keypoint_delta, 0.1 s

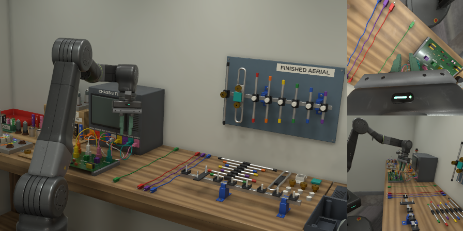R -164 485 1679, 0 98 -20, -98 -5 -21, 21. Base. Camera 644, 1 24 97, 100 -4 0

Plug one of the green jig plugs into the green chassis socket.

R515514492472490453471487482 B500500500
